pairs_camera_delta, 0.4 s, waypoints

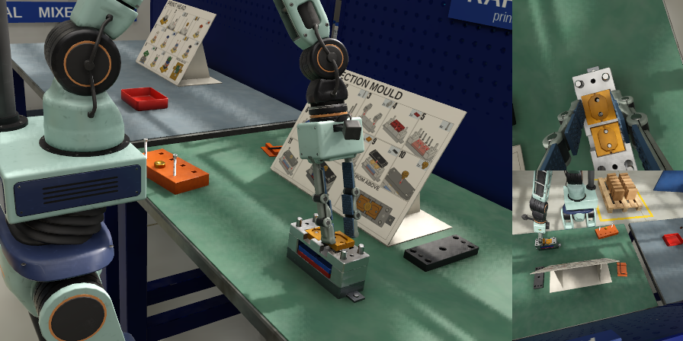R 140 97 951, 11 99 10, -84 14 -52, 38. Base. Camera 548, 8 -92 -39

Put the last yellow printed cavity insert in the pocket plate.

position x=-1 y=+10 z=+4 rotation rx=+0.0 ry=+0.0 rz=+0.0 grip=-10 | base forward=+0 left=+0 turn_left=+0.0
